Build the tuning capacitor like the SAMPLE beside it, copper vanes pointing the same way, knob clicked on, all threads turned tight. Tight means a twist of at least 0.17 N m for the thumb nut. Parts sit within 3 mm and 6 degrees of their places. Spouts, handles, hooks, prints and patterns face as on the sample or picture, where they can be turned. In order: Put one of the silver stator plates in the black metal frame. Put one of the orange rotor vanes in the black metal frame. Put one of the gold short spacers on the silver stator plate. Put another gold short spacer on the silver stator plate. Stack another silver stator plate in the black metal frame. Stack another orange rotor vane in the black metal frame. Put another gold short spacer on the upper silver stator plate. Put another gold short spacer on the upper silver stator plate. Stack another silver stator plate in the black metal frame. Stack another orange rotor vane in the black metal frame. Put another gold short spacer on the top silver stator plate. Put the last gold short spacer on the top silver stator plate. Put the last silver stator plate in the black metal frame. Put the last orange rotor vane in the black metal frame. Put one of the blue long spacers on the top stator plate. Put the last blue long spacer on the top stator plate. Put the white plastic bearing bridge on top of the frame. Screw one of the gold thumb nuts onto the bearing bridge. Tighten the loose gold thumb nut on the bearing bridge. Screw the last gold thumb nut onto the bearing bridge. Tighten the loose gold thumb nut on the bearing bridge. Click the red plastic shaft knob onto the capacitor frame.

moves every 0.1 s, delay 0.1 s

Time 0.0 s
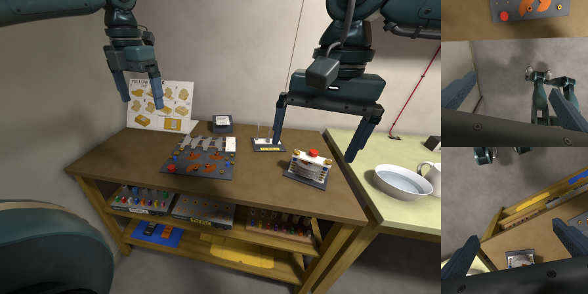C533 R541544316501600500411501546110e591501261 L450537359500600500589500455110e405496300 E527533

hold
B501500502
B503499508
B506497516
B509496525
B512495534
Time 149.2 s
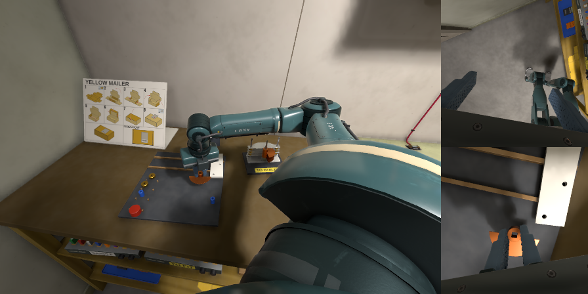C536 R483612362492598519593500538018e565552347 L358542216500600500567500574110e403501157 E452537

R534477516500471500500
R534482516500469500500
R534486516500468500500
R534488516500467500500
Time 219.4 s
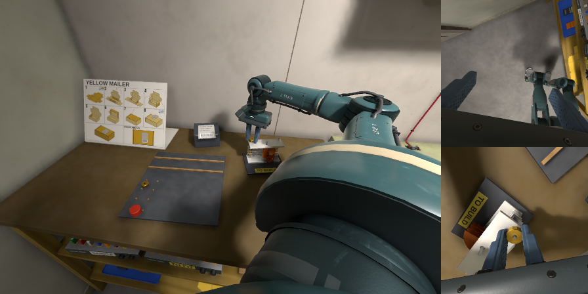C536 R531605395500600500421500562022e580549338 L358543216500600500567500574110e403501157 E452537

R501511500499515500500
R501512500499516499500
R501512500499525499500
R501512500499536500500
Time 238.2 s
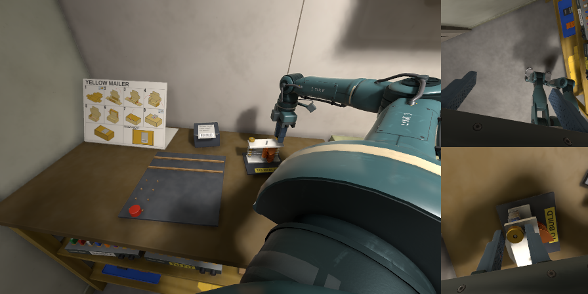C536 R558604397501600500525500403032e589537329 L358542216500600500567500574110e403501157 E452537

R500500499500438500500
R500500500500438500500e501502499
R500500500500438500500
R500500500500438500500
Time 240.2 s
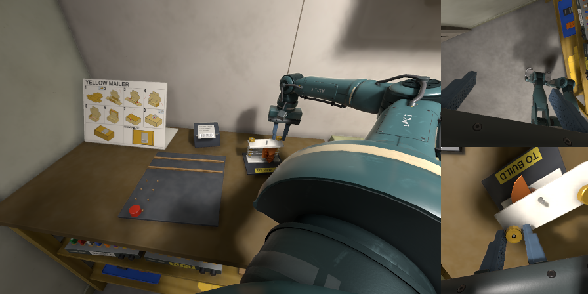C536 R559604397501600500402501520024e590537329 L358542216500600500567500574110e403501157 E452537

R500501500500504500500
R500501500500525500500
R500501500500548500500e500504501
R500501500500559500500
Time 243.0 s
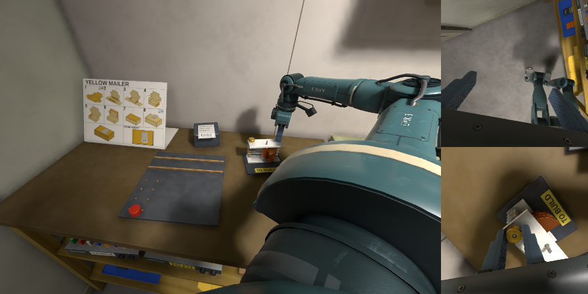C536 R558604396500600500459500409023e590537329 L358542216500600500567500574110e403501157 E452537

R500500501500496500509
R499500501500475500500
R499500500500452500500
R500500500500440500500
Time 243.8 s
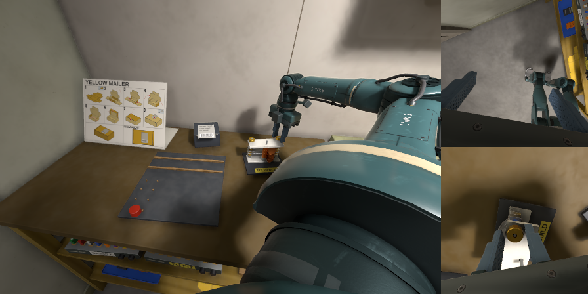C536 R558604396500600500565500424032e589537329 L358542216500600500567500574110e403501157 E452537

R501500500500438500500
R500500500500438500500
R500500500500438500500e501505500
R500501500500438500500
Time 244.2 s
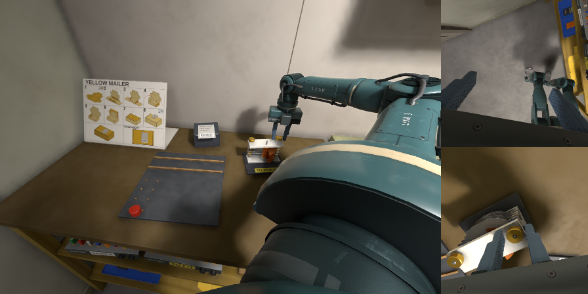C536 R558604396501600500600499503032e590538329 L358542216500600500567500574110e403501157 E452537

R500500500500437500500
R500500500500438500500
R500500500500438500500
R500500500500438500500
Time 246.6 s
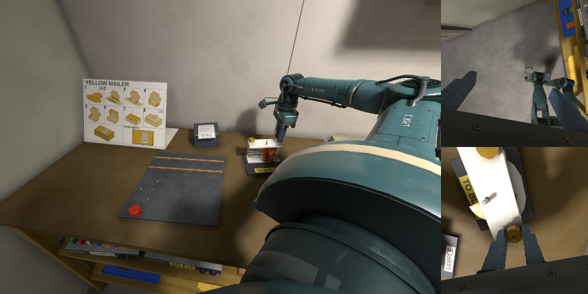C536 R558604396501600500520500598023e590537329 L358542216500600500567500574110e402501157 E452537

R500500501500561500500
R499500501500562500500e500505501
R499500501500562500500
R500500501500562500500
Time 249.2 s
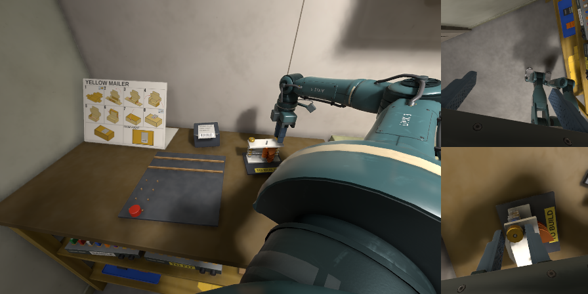C536 R558604396501600500525500403032e590537329 L358542216500600500567500574110e403501157 E452537

R500500500500438500500
R500500500500438500500
R500500500500438500500
R500500500500438500500
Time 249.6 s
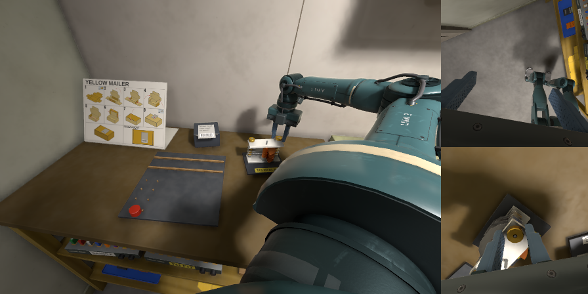C536 R558604396501600500592499460032e589537329 L358542216500600500567500574110e403501157 E452537

R501500500500438500500e502503498
R501500500500438500500
R500500500500438500500
R500500500500438500500
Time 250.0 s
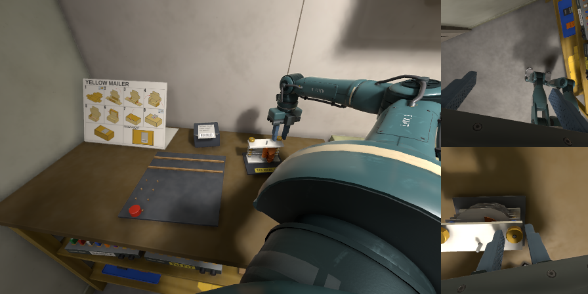C536 R559604396501600500589499546032e590538329 L358542216500600500567500574110e403501157 E452537

R500500500500438500500
R500500500500438500500
R500500500500438500500
R500500500499438500500
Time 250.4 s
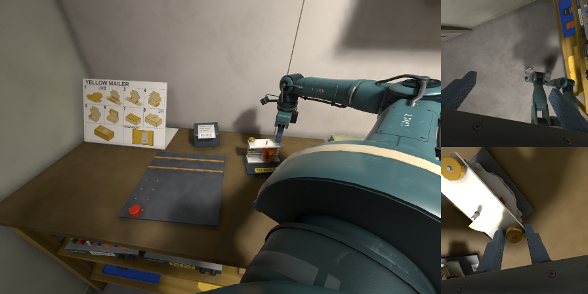C536 R558604396501600500519500598032e590537329 L358542216500600500567500574110e403501157 E452537

R500500500499438500500
R500500500500438500500
R500500500500438501500e502503498
R500500500500438500500
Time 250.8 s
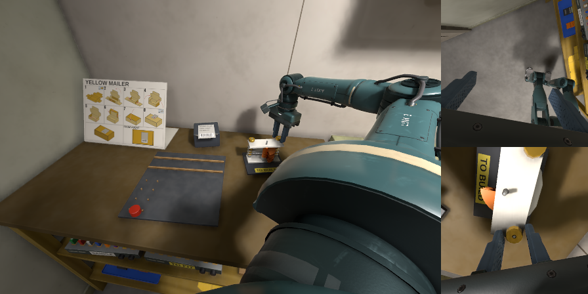C536 R559604396501600500435501576032e590538329 L358542216500600500567500574110e403501157 E452537

R499500501500441500481
R500500500500463500500
R500500500500486500500
hold
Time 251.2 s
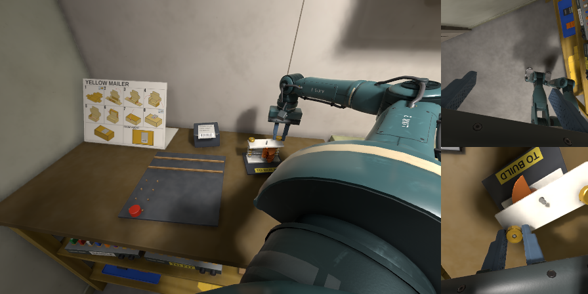C536 R558604397501600500402501520023e590538329 L358542216500600500567500574110e403501157 E452537

R500500500500504500500
R500500500500525500500
R500500500500548500500
R500500500500560500500
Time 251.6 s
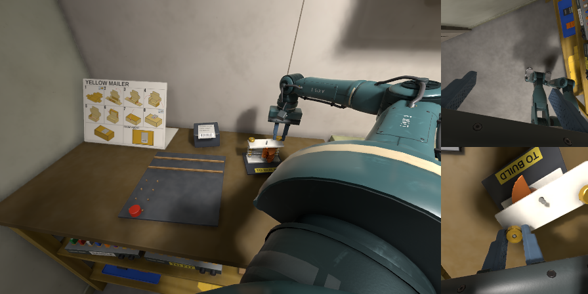C536 R558604397501600500409501542023e590538329 L358542216500600500567500574110e403501157 E452537

R499500500500561500500
R499500500500562500500
R499500500500562500500
R499500500500562500500e500503501
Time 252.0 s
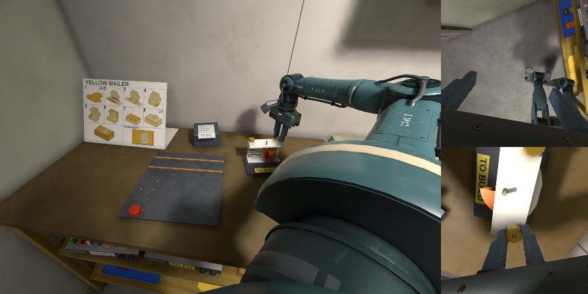C536 R559604396501600500476500597023e590537329 L358542216500600500567500574110e402501157 E452537

R499500500500562500500
R499500500500562500500
R499500501500562500500
R499500501500562500500
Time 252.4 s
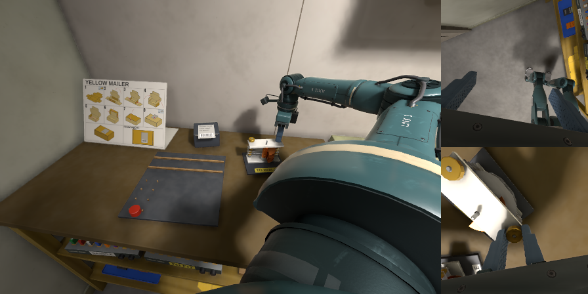C536 R558604396501600500560500580023e590537329 L358542216500600500567500574110e402501157 E452537

R499500501500562500500
R500500501500562500500
R500500501500562500500
R500500501500563500500e500503501
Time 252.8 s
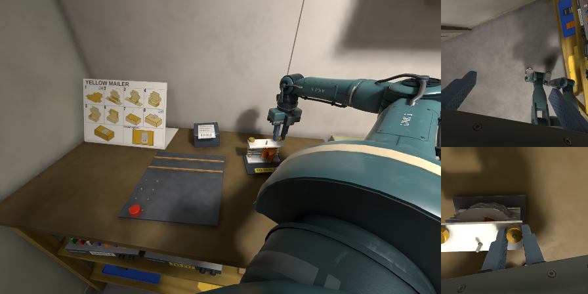C536 R558604396500600500600500503023e590537329 L358542216500600500567500574110e402501157 E452537

R500500501500562500500
R500500501500562500500
R500500501500562500500
R500500501500562500500
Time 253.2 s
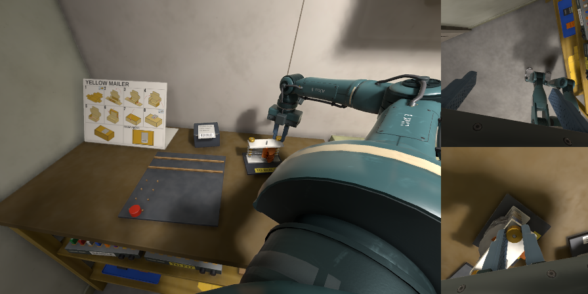C536 R558604396500600500564500423023e590537329 L358542216500600500567500574110e402501157 E452537

R500500501500562500500
R500500501500563500500
R500500501500559500500
R500500500500538500500
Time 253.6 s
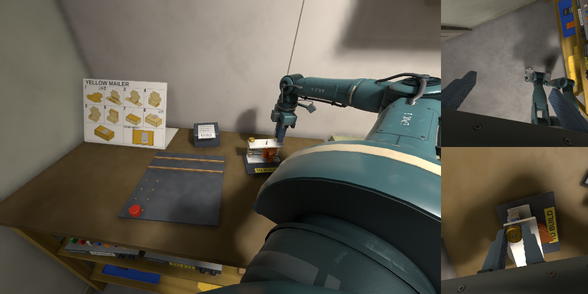C536 R558604396501600500480500402023e589536329 L358542216500600500567500574110e403501157 E452537

hold
hold
hold
R500500501500500500510
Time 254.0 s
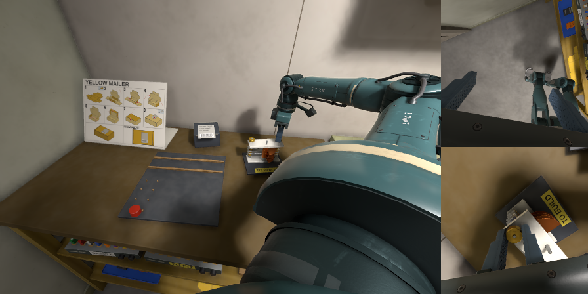C536 R558604396501600500459500409023e589536329 L358542216500600500567500574110e403501157 E452537

R500500501500496500500
R500501501500475500500e501506500
R500501500500452500500
R499500499500440500500
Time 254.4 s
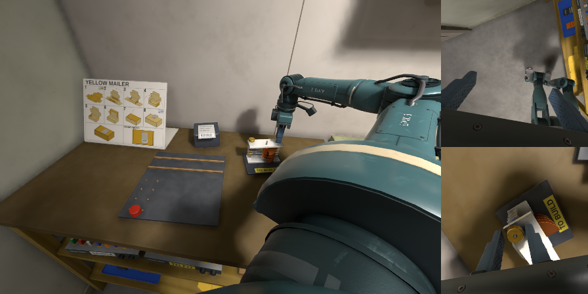C536 R558605397500600500493500400033e590538329 L358542216500600500567500574110e403501157 E452537

R500500499500439500500
R500499500500438500500
R501500500500438500500
R500500500500438500500
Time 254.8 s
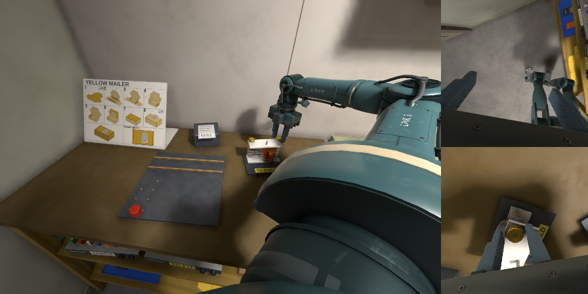C536 R558605397500600500573500432033e590538329 L358543216500600500567500574110e403501157 E452537

R500500500500438500500
R500500500500438500500
R501500500500438500500
R501500500500438500500
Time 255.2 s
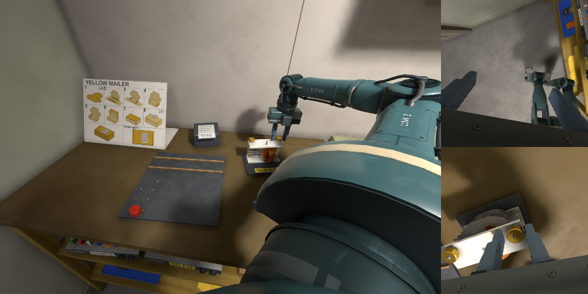C536 R558605396501600499599499515033e589537329 L358543216500600500567500574110e403501157 E452537

R500500500500438500500
R500500500500438500500
R500500500500438501500e501504500
R500500500500438501500
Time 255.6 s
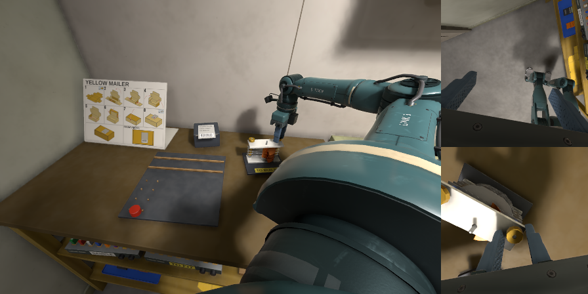C536 R559605396501600499550500587033e590538329 L358543216500600500567500574110e403501157 E452537

R500500500500438500500
R500500500500438500500
R500500500500438500500
R500500500500438500500
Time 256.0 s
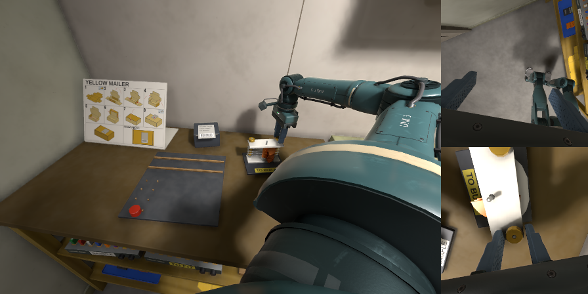C536 R558605397501600500464501593033e590538329 L358543216500600500567500574110e403501157 E452537

R500500500500437500500
R500500500500437500500
R500500500500442500480
R500500500500463500500
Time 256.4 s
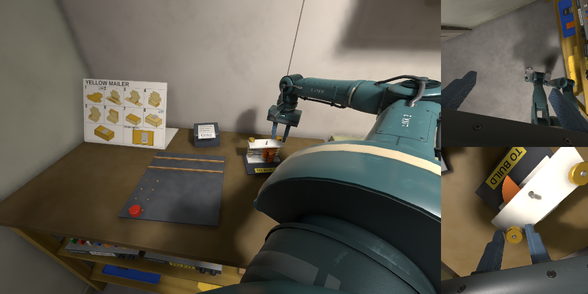C536 R558605396501600500405501532027e590538329 L358543216500600500567500574110e403501157 E452537

hold
hold
R500500500500504501500
R500500500500525500500
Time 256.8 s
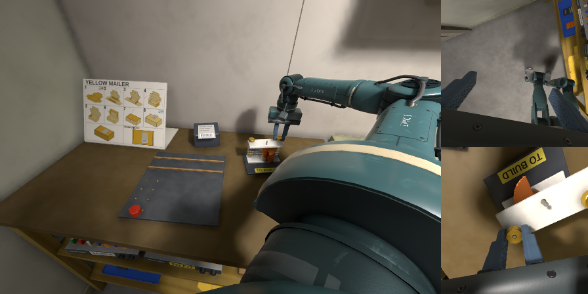C536 R558605396501600500402501521022e590538329 L358543216500600500567500574110e403501157 E452537

R500500500500548500500e500503501
R500500500500559500500
R500500500500561500500
R500500500500562500500
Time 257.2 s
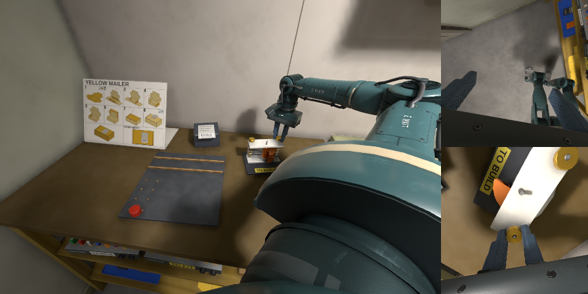C536 R558605396501600500444501583022e590538329 L358542216500600500567500574110e403501157 E452537

R500500500500562500500
R500500500500562500500
R500500500500562500500
R500500500500562500500
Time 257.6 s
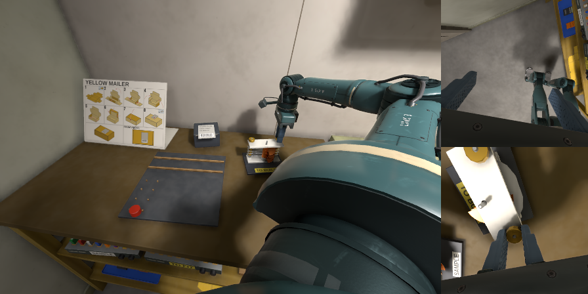C536 R558605396501600500530500595022e590537329 L358542216500600500567500574110e403501157 E452537

R500500500500562500500e500503501
R500500500500562500500
R500500500500562500500
R500500500500562500500
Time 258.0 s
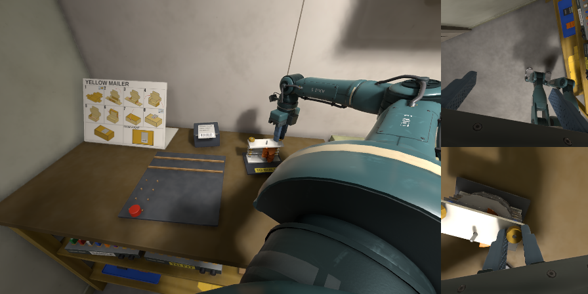C536 R558604396500600500593500536022e590537329 L358542216500600500567500574110e403501157 E452537

R500500500500562500500
R500500500500563500500
R500500500500563500500
R500500500500562500500
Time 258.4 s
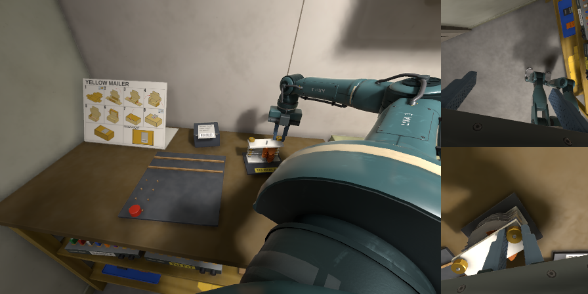C536 R559605396500600500586500449022e590537329 L358542216500600500567500574110e403501157 E452537

R500500500500562500500e500503501
R500500500500562500500
R500500500500562500500
R500500500500563500500
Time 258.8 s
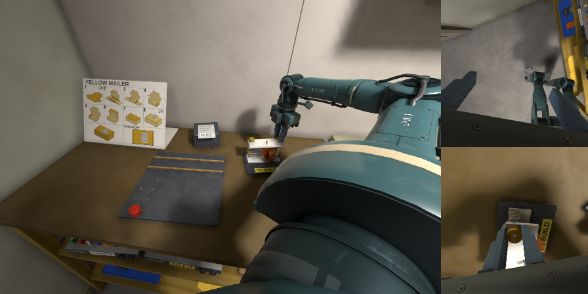C536 R558604396501600500514500401022e590537329 L358542216500600500567500574110e403501157 E452537

R500500500500558500500
R500500500500537500500
R500500500500514500500
hold
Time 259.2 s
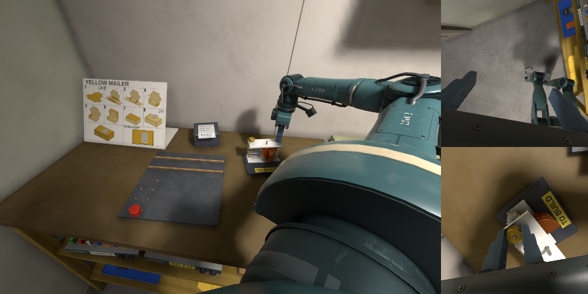C536 R559605396501600500459500409022e590536329 L358542216500600500567500574110e403501157 E452537

hold
R500500501500500500510
R500500501500496500500
R499501501500475500500
R499501500500452500500
